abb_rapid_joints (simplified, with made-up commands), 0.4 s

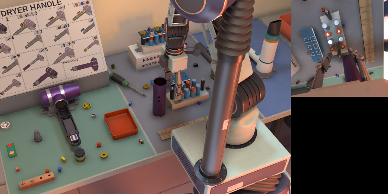R joints -18 29 -19 129 20 25 73, 397 9 75, -1 -1 -100, -100 0 1, 68. Torso joints 345. Base. Camera -633 562 1125, 67 -29 -68, -39 -92 0
MoveAbsJ [-18.2,29.1,-18.6,128.8,20.4,25.2,73.1], v10, fine, tool0;
g_MoveTo 68.2;
Set_torso [345.2];
Set_base [0.0,0.0,0.0];

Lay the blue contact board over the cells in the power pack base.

MoveAbsJ [-19.4,27.4,-19.8,128.8,19.3,26.9,74.1], v30, fine, tool0;
g_MoveTo 67.9;
Set_base [-0.1,0.0,0.0];
